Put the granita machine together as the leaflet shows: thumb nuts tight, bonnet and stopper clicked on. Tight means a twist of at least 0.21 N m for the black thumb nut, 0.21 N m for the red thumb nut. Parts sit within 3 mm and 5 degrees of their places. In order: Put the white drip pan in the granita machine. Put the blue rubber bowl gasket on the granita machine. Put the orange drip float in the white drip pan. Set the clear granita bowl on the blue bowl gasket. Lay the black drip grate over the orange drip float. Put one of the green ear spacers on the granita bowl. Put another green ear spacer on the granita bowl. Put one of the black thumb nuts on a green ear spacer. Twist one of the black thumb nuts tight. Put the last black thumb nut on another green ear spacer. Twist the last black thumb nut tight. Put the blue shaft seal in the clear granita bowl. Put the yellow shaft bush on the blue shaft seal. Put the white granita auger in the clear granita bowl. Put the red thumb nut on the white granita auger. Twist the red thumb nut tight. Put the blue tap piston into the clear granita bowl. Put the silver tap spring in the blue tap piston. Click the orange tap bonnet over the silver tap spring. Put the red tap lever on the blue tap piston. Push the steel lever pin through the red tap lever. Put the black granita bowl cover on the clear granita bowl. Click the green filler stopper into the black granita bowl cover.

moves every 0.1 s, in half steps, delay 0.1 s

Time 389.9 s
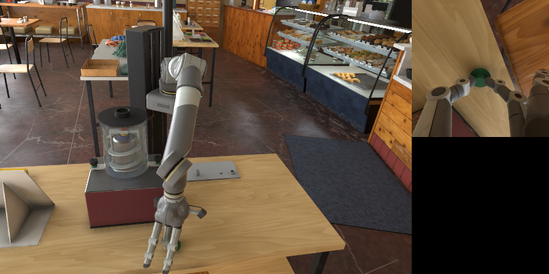C528 R484690424499600498469498405018t500478675i530617664m500519677r470619662e490573511

Rt500508497i500497502m500489496r500495504
Ri500498501m500487495r500493505
Rt500509497i500499500r500492505
R500490500i500501499r500495503
R498474501i500502498r500495503
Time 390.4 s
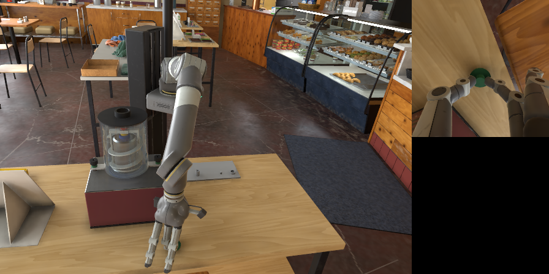C528 R484690424499600498469498405017t500478675i530606671m500518677r470609669e490573511

R496448505500502500500r500494503
R493420513500504500500
R490398523500504500500i500505497r500495502
R486386531500504500500r500495502
R481382535503506500500r500495502
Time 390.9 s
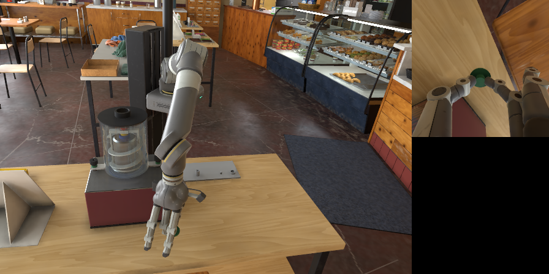C528 R483673426500600498467498406017t500479675i530603674m500518677r470600674e490560517

R478382537503508500500
R477384538503508500500
R475384542503506500500
R473384544503508500500
R471386548503508500500
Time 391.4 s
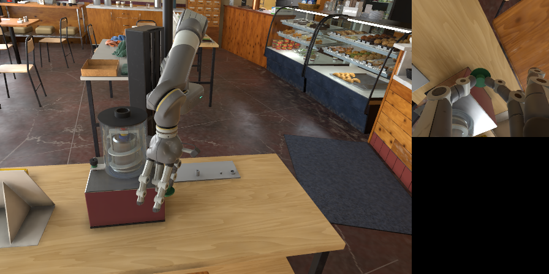C528 R477640437500600498461498408017t500479675i530608671m500518677r470596676e488537531

R468390550503508500500
R465392552503508500500
R460394556503508500500
R458398560503508500500
R452404565504508502500
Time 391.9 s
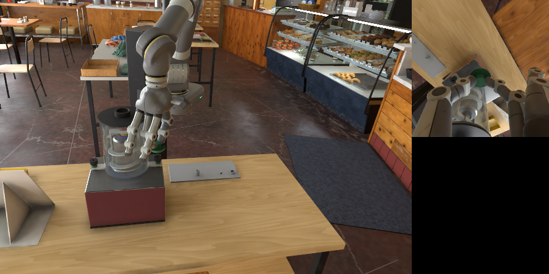C528 R467610451500600497454498411017t500479675i530608671m500518677r470596676e483520548

R444410568504508502500
R435424570503508500500
R425438570503506500500
R420456564503506500500
R422476550
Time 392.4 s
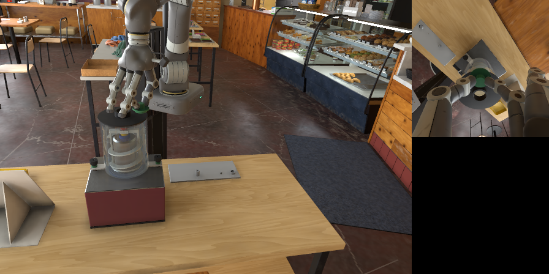C528 R451587470499600498447498415017t500479675i530608671m500518677r470596676e475509567

R435498530503502500500
R453520511503504500500
R474530500
R490530497
R498520501
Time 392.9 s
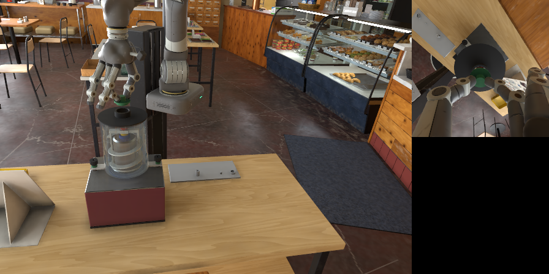C528 R436588477499600499445499417017t500479675i530608671m500518677r470596676e471508570

hold
hold
hold
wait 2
R500504500502500499500
R500508500503500498500
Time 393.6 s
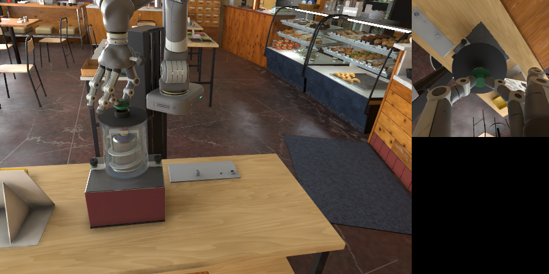C528 R436590478499600499445499417017t500479675i530608671m500518677r470596676e471508570

R500512500
R501514502
R501512502
R500512500
hold
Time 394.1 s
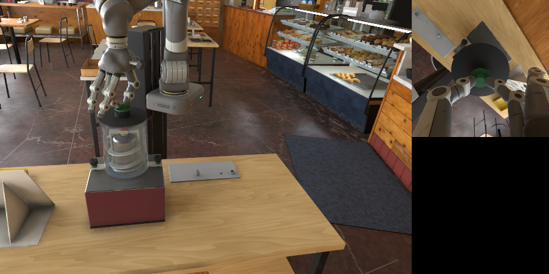C528 R436593478500600501445501417017t500479675i530608671m500518677r470596676e472508568

R500502500
hold
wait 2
R500508500
R500514500
R500522500
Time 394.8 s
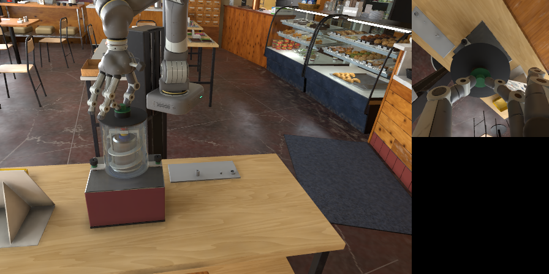C528 R436595478500600500445500417017t500479675i530608671m500519677r470596676e472509568

R500526500
hold
R500524497
hold
hold
R499516498
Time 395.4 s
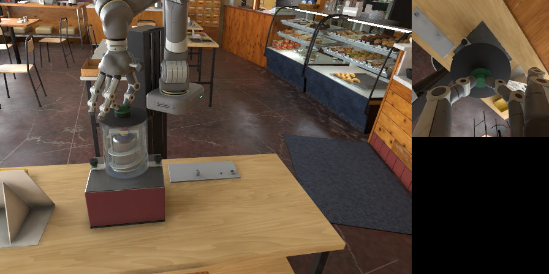C528 R436595478501600500445501417017t500479674i530608671m500519677r470596676e472509567

R499508498
R500502500
R500498500t500506498m500490497
R500498500t500502499m500496499
Rt500499500m500501500
R500498500t500498500m500502500
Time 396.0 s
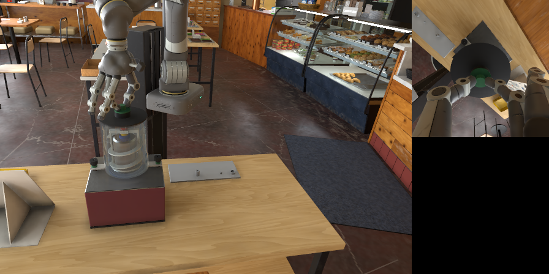C528 R436595478500600501445501417018t500478675i530608671m500519677r470596676e472509568

Rt500497500m500503500
Rt500497500
hold
Rt500497500i500508494m500503500r500514493
Ri500507495m500503500r500520488
Rt500497501i500513490r500519488
R500498500m500502501r500515489
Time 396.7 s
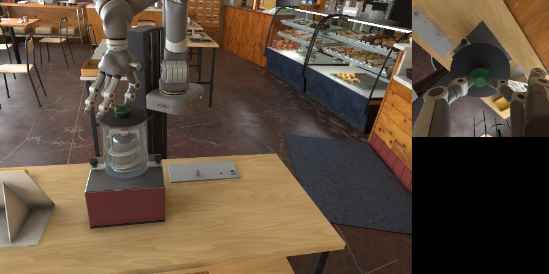C528 R436594478500600501445500417028t500473675i530612668m500525677r470611668e472509568

R500490500i500506495r500510492
R500480500i500505495r500507495
R500470500i500504496
R500464500i500504496
R500470500
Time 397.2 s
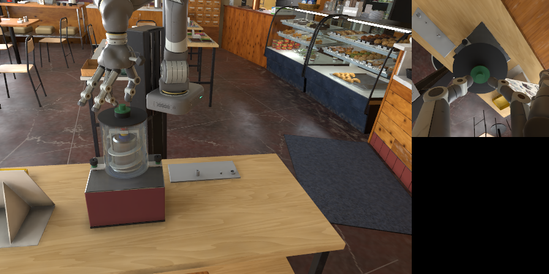C528 R436589478500600500445500417032t500472676i530623658m500526678r470624657e471508569

R501484502
R500494500
R500498500
hold
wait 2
R501496514t500492500m500508500
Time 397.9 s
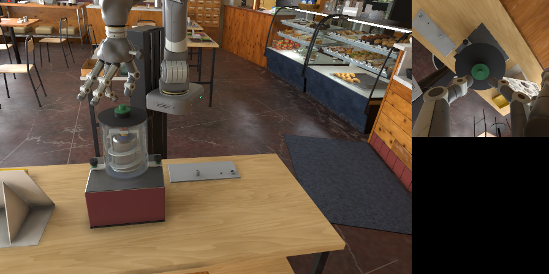C528 R436586478500600500445500417032t500472676i530624657m500526678r470624657e471508569

R504490532t500486500m500514500
R508480559
R510474581
R511470590
R513472589
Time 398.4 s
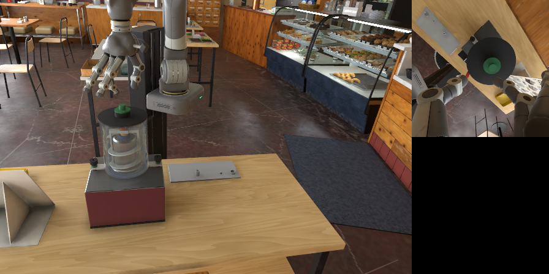C528 R437582490500600500445500417057t500459676i530624657m500539678r470624657e468504583

R510478575
R508482559
R505488539
R503492523
R501496512
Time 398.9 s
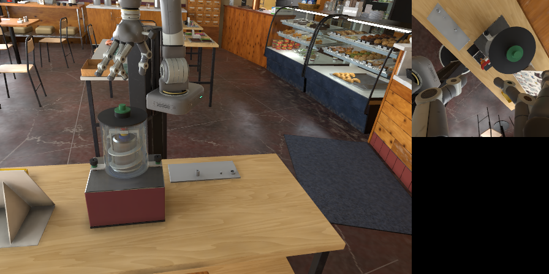C528 R440576508500600499445500417059t500458676i530624657m500540678r470624657e459502605

hold
hold
hold
hold
hold
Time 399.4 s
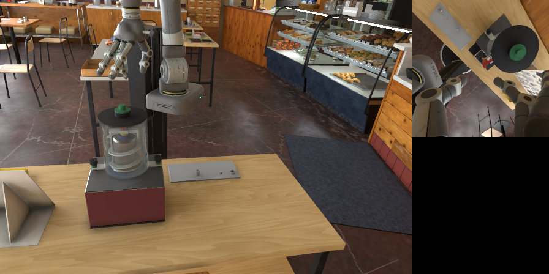C528 R440576510500600500445500417059t500458676i530624657m500540678r470624657e459503606

hold
hold
hold
hold
hold
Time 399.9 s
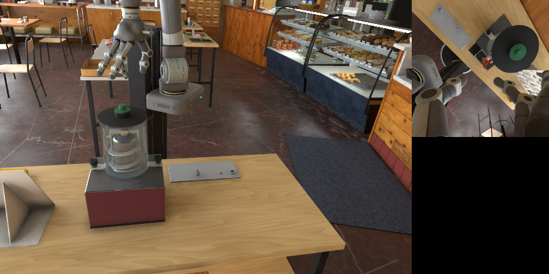C528 R440576510500600501445500417059t500458676i530624657m500540678r470624657e459503606

hold
hold
hold
hold
hold
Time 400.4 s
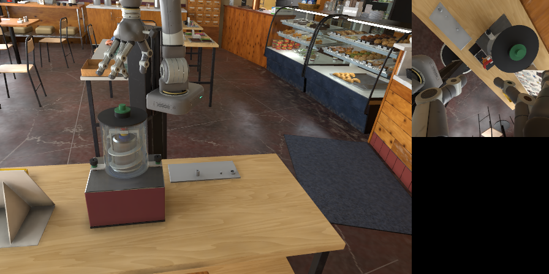C528 R440576510500600501445500417059t500458676i530624657m500540678r470624657e459503606

done
